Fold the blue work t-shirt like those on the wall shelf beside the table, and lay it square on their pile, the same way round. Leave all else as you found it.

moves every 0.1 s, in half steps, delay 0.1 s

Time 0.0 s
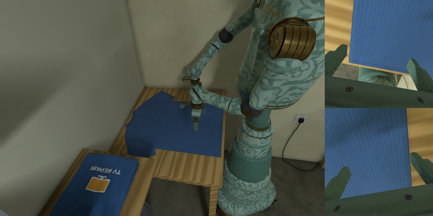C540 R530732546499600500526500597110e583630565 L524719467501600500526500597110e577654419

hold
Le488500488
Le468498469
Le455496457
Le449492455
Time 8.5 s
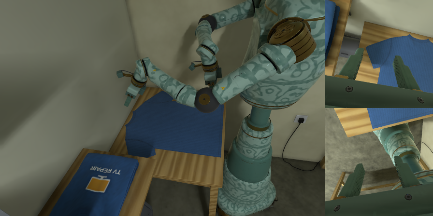C540 R542650447516599495526500597055e545595521 L439649445449585514526500597055e524618396

hold
R500502500 L502500500
R500508500e496490498 L500508500e502514506
R500516500e494488498 L500518500e502526508
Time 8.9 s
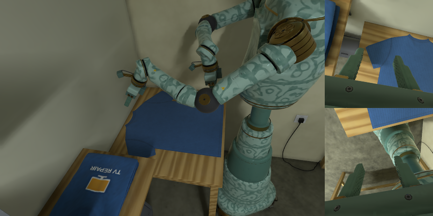C540 R542651447516599495526500597055e545595521 L439650445448585514526500597055e524618396

R500526500e494498498 L502528500e502536508
R500536500e494510498 L500534500e502540506
R502544500e496518498 L500544500e502546504
R502552500e496526496 L502554500e504550504
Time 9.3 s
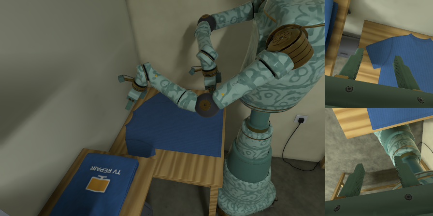C540 R542658447516599495526500597055e544595521 L439656445449585514526500597055e524625397

R502546500e496526496 L502548502e502548504
R500540500e496528498 L502540502e500546504
R502542500e496530498 L500540500500500500500e500546502
R502540500500500498500e496530498 L500540498e500546502
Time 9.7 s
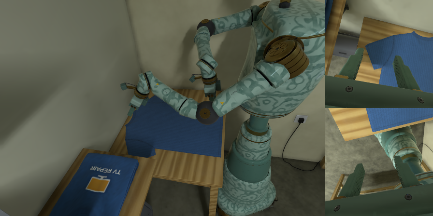C540 R542669447516599495526500597055e543602520 L439668445449585514526500597055e525638398

R500540500e496530498 L500540500e500546502
R500542500e496534498 L502542500e500546502
R502542500e496534500 L502542500e500546502
R502542500e496532500 L500542500e500546502
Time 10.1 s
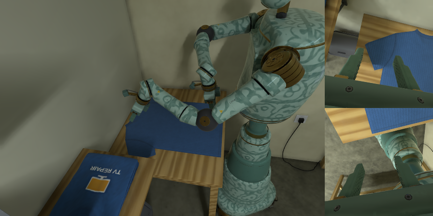C540 R542678447517598495526500597055e542609520 L439677445449585514526500597055e525648398

R500540500e496532500 L500542500e498546502
R500542500e496534500 L502542500e500548502
R500540500e496534500 L502540500e500546502
R502538500e496532500 L502538502e498544502
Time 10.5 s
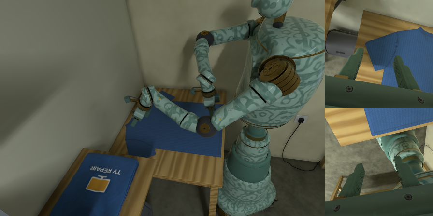C540 R542687447517598496526500597055e541616520 L439686445449585514526500597055e525658399

R502540500e496532500 L502540502e498544502
R500538500e496532500 L500540500e498544502
R500540500e494532498 L500540500e498546502
R502540500e494532498 L500540500e498548502
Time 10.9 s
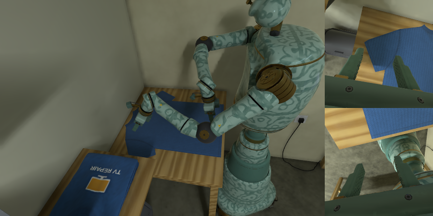C540 R542694447517598495526500597055e541621519 L439694445449585514526500597055e525665399

R502542500e494534498 L502542500e498548502
R502538500e494532500 L502538500e498546500
R500538500e494532500 L502536500e496546502
R500540500e494530498 L500538500e498548502
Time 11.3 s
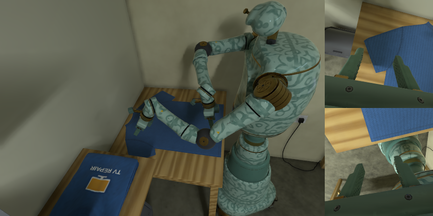C540 R542703447517598496526500597055e540628519 L439702445449585514526500597055e524675399

R502542500e494530498 L500542500e498550502
R502536500e492528498 L500536500e496548502
R500528500e492524500 L502528500e494548504
R500518500e496510498 L502516500e496534506
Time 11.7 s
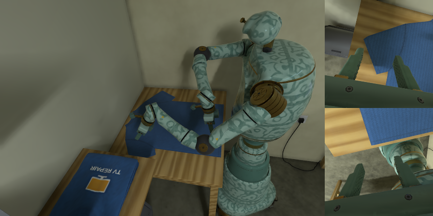C540 R542711447517598496526500597055e538635519 L439710445449585514526500597055e524685399

Re498500498 Le500516504
hold
L502500500
hold
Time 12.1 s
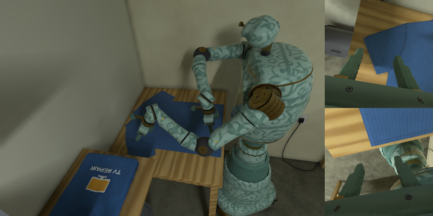C540 R542712447517598496526500597055e537636518 L439712445449585514526500597055e523690400

hold
hold
R502506500 L502506500e500510504
R502518500e498504496 L502518500e502524506
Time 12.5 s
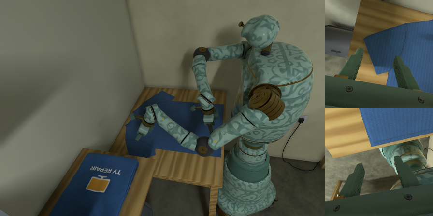C540 R542713447517598496526500597055e537636518 L439712445449585514526500597055e523689400

R500534500e496514494 L500536500e502542508
R500546500e494526494 L498548500e502552508
R500552500e492536494 L500556500e502556508
R500546500e492534496 L500548500e500552506
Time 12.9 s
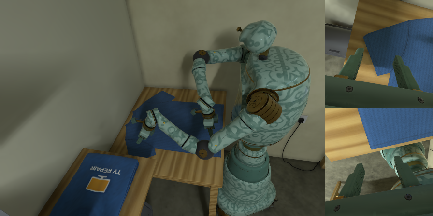C540 R542722447517598496526500597055e536641517 L439722445449585514526500597055e524700402

R500542500e492534498 L502542500e498550504
R502538500e490532498 L502538500500500500500e496550504
R502540500e490534498 L500540500e496552506
R502540500e490534498 L500540502e496552508
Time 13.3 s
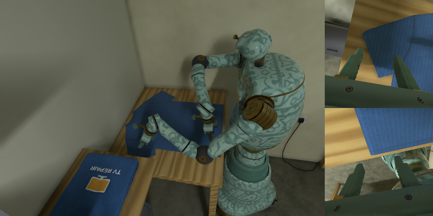C540 R542730447517598496526500597055e535647516 L439730445449585514526500597055e524708403

R500540500e490532498 L502540502e498552508
R500538500e490530496 L502536500e498552508
R502532500e490526498 L502530498e496552510
R502520500e492514498 L500518500e496544512
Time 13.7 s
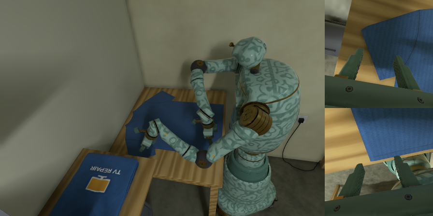C540 R542739447517598496526500596055e533654515 L439738445449585514526500597055e523719404

Re498502498 L500504500e498522510
hold
hold
L502502500
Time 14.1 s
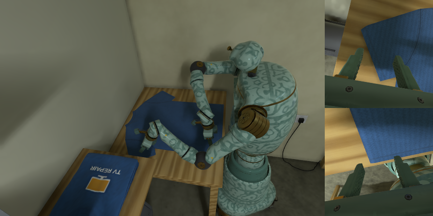C540 R542740447517598496526500597055e532655515 L439739445449585514526500597055e523725406

hold
R500504500 L500504502500498500500
R504510500500500502500e498512500 L496510502500492498500
R504516500500500504500e498516498 L492518504500488496500
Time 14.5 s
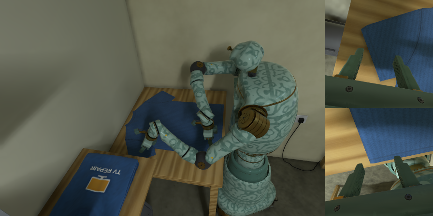C540 R542741447517598496526500597055e532655515 L439740445449585513525500597055e523725406

R504520500500500504500e496524502 L488520506500484496500
R506522500502500504500e496528500 L488522506500482494500
R506522500502500504500e498522496 L488524506500482494500
R506522500502500506500e500520494 L488522506500482494500
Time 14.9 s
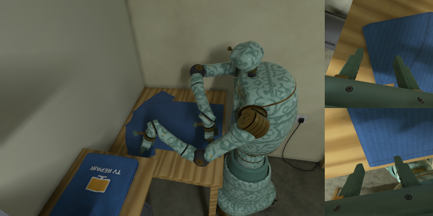C540 R543745447514599496526500597055e531660515 L436745446451587507513499599055e521724410

R506524500e498528500 L490524506500480494500
R506524500500500504500e498528500 L488526506500480494500
R504524500500500506500e498526500 L486526506500480494500
R506524498e500524496 L486522506500480494500
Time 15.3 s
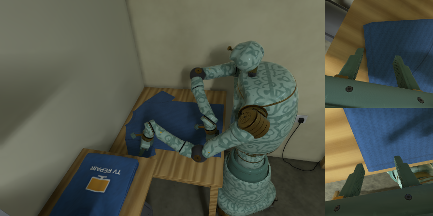C540 R544751447510599497526500597055e531666514 L433751448456590500497499600055e519720416

R506524498502500504500e500528498 L490522506500480494500
R504522500502500506500e502526496 L490522506500482494500
R504522500e502528498 L488524506500482494500
R506522500500500504500e502526500 L488522506500484496500
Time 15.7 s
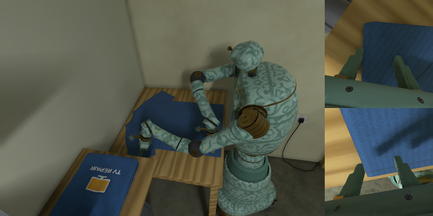C540 R544755447507600498526500597055e531671514 L431755449460591494485500599055e517717420

R504520500500500504500e502528498 L490520506500484496500
R504516500e502522500 L492514504500488496500
R502508500500500502500e500512500 L498506502500494498500
Re500504500 L502500500500498500500
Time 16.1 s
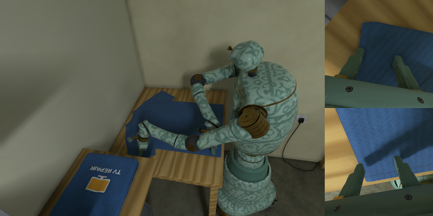C540 R545759447505600498526500597055e531676514 L428759450464593490475500597055e513712424

hold
L500498500
hold
hold
L500500500
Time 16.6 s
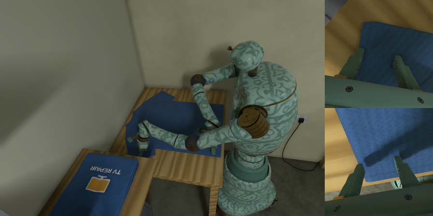C540 R545759447505600498526501597055e531676514 L429759450464593490474500597055e513711424

R502502500 L500502500
R502504500 L500504500
R502504500 L498506498
R502504500 L498506498
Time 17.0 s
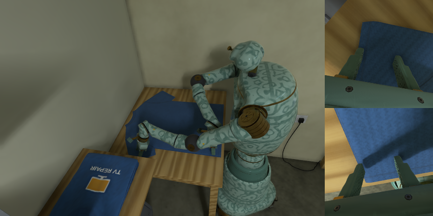C540 R545760447505600498526501597055e531677514 L428760450464593490474500597055e513711424

R502504500 L498504498
R500504500 L498504500
R500504500 L498504500
R502506500 L498506500
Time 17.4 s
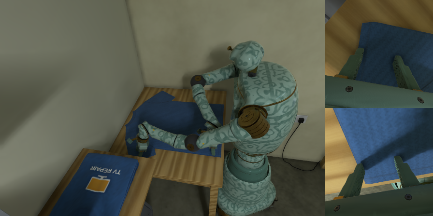C540 R545761447505600498526501597055e532677514 L428762450464593490474500597055e513711424

R502506500 L498506500
R502504500 L500504500
R500504500 L500504498
R500504500 L498506498
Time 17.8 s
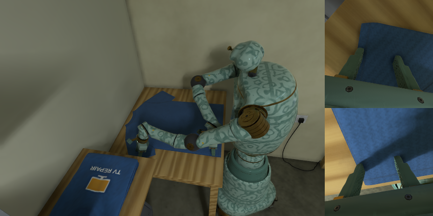C540 R545762447505600498526501597055e532678513 L427762450463593490474500597055e513710425

R502504500
hold
R500504500500500500500 L500506500
hold
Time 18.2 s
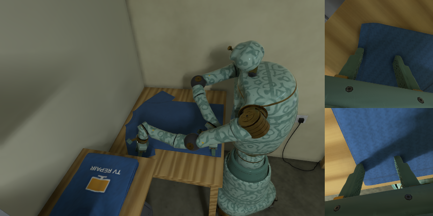C540 R546762447505600499526500597055e532678513 L427762450463593490474500597055e512710425

L500508498
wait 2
R500504500500500500495 L500508498500500500495
R502504502 L500506500
R502504504498500500490 L500506502500500498493
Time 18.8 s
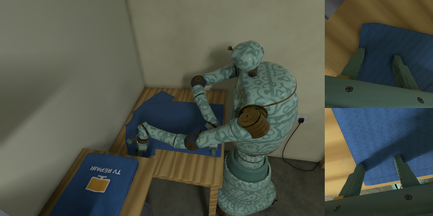C540 R546762447504600499526500597050e532678513 L427762450463592490474500597050e512710425

R502504504 L500508504
R502504504500500498496 L500508506502500500496
R502504506500500498500 L500506506
R500504506500500500495 L500506504500500500495
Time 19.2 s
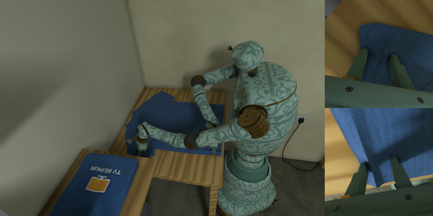C540 R546762448505600499526500597041e532678513 L427762450463592490474500597041e512709425

R502504508 L498508506
R502504506498500500496 L498508506500500498496
R500504506 L500506506
R500504506500500500496 L500506506500500500495
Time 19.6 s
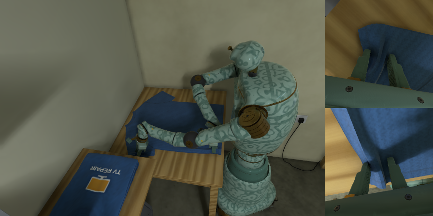C540 R546762449505600498526501597032e531678515 L426763451464593490474500597032e511707426

R502504508 L500508508
R502504506500500500495 L500508506502500500496
R502504506 L500506506
R502504506500500498496 L500506506500500498495
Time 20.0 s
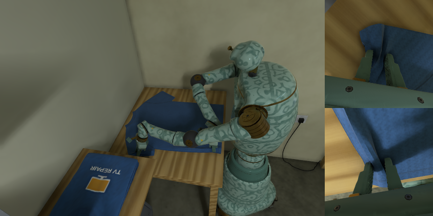C540 R546762450504600499526500597023e531677515 L426762453463592490474500597023e511707427

R502504506 L500508506
R502504506500500500495 L500508506500500500495
R502504508 L500506506
R502504508500500500493 L500508506500500500493
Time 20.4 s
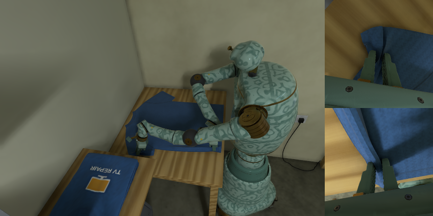C540 R547762451504600499526500597014e531677516 L426763454463592490474500597014e511705428

R502504508500500498493 L500508508500500498493
R500506506 L500508508502500498500
R500504506 L500506506
hold
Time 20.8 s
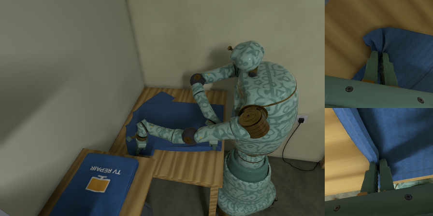C540 R547762452505600498526500597006e531677517 L425762455463593490474500597006e510704430

hold
L502508502
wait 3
R500502502498500498500 L502496504498502502500
R500498502496502494500 L502484506496506506500
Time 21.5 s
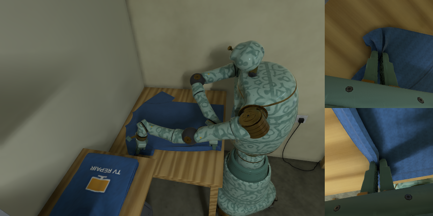C540 R547762452505600498526500597006e531677518 L425762455463592490474500597006e510704430

R500494504496502492500 L502472508496508508500
R500490504496500492500 L504466508496506508500
R502490502494500490500 L504464510494506508500
R500490504494500490500 L504466512494508508500
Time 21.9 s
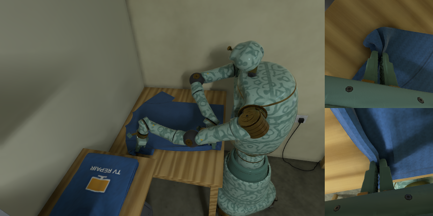C540 R547761453510599496526502597005e531678521 L426758457459590489478502598006e512708429

R500490504494500490500 L504466514494508508500
R500490504494502490500 L504466514494508508500
R502490504494502490500 L504466516494508510500
R502490506494500490500 L506468518494508510500
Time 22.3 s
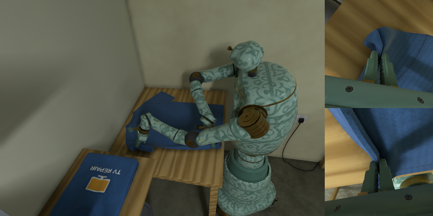C540 R547759454517598491527504596005e531679526 L426750459453587488484505599006e513710429

R502490506494500492500 L506470520494508508500
R502490506492502492500 L504470520494510508500
R502492506492504492500 L504470522494510508500
R502492508490502494500 L506472524494510508500
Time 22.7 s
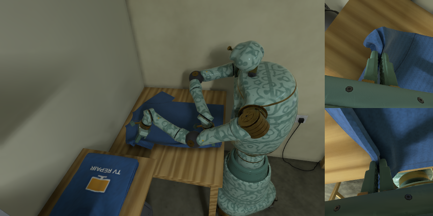C540 R547756455523596486528507596005e531680531 L427744463446583487490508599006e515711430

R502492508490502494500 L506472526494510508500
R502492508490502494500 L508474528494510508500
R504492508492504492500 L508474530496510508500
R504492508492502492500 L508476530496510508500
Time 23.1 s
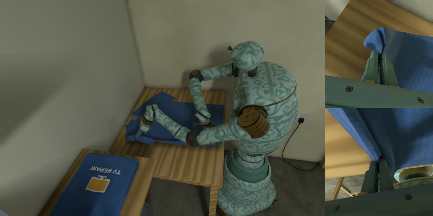C540 R547755457528594479530512595005e532682537 L428738469441580488496512599006e515711432

R504492510492502494500 L506478530494510508500
R502494510492502494500 L505480532494510508500
R502494510492502494500 L507480532496510508500
R504494510492502494500 L507482532496508506500e498494506
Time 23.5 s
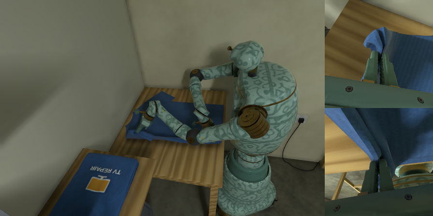C540 R548753459532591473533516593005e534684543 L429734475436576490503516599006e516710434

R504494508492502494500 L508484530496508506500e498492506
R504496508494502494500 L506486526496508506500
L504490516
hold
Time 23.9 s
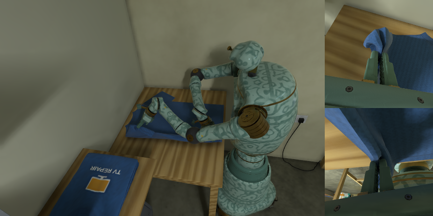C540 R548752461535588468535520592005e535686548 L431730482431572492508519598006e516709436

hold
hold
hold
hold
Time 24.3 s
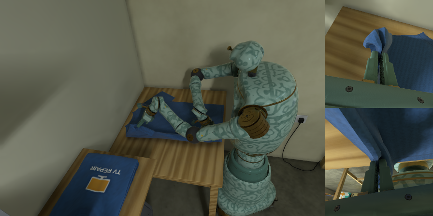C540 R548752461536588468535520592005e536686548 L431730482431572492509519598006e516709436

hold
hold
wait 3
R502498502494502500500 L504496508500502502500
R502498504488506498500 L506494514498504504500
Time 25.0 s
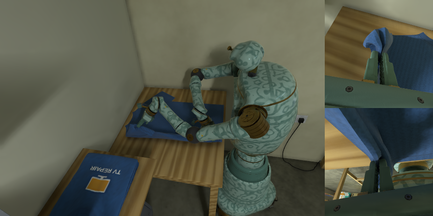C540 R548752461536588468535520592005e536686548 L431730482431572492509519598006e516709436

R502498506486508496500 L508494518498504504500
R502498506486508496500 L510492518498504504500
R502498504484508496500 L510492518498504504500
R502498504484508496500 L508492518498504506500
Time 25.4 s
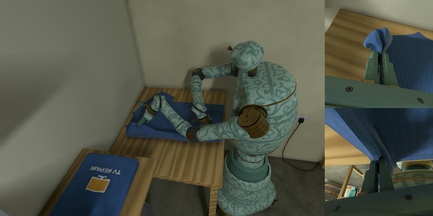C540 R548752462536583457541528587005e540691557 L432729486429570493511521597006e517709438

R504498506484508496495 L508494520498504506500
R502498506484506496500 L508494518498506504500
R502498504486506496500 L508492516498504504500
R502498502488506496500 L508492514498504504500
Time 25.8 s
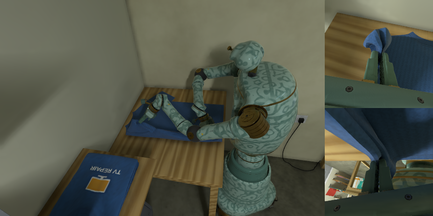C540 R549752463535577447545536582004e544695562 L434728490427568494513523596006e517709439

R502498502492504498500
L502498504
hold
hold
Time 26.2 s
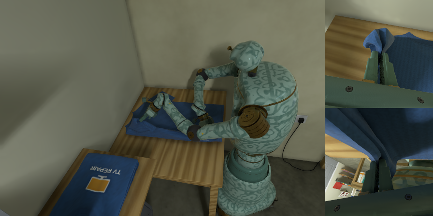C540 R549751464535573441548540578004e547697565 L434727492425566495514524596006e518709439

R502500500
hold
hold
R504498498 L502498498
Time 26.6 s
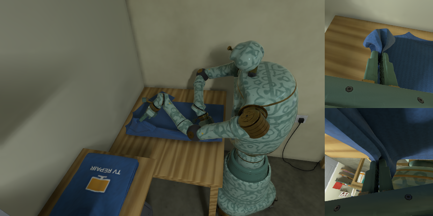C540 R549752464535573441548539578004e547697565 L434727492425566495515524596006e518709440

hold
hold
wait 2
R500500498 L500498498 B500499500
R500500494 L498498496 B500498500
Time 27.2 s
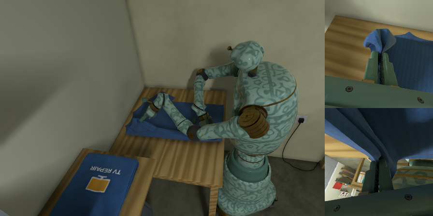C540 R549751463535573441548539578004e547697564 L434727492425566495514524596006e518709439

R498500492 L498498492 B499496500
R496498488 L496498488 B499494500
R494498486 L496500486 B499492500
R494500482 L494500482 B499490500
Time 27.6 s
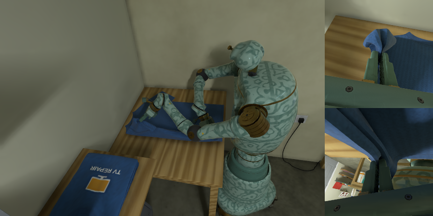C540 R549751463535573442548539578004e547698564 L434727492425566495515524596006e518710440

R492500480 L492500478 B499489500
R492498478 L492498478 B499488500
R490498476 L490498476 B498487500
R490500474 L490500472 B498485500
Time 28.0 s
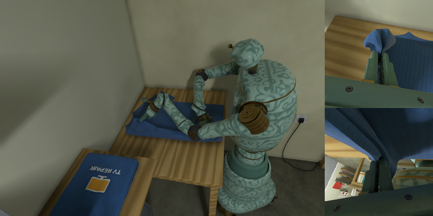C540 R549751463535573442548539578004e546698565 L434727492425566495515524596006e519711442

R490500472 L490498472 B498484500
R490498470 L490498472 B498484500
R488498470 L488500470e490500474 B498484500
R489500468 L488498470 B498484500
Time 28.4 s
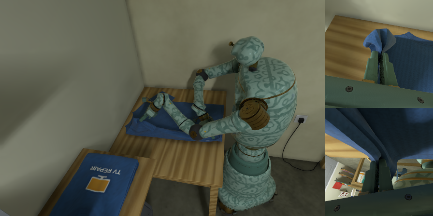C540 R549751463535573442548539578004e546698565 L435727492425566495515524596006e521712443

R489500468 L488498470 B498483500
R490498470 L488498470 B498483500
R490498472 L488498470 B499484500
R488498472 L490498472 B499485500
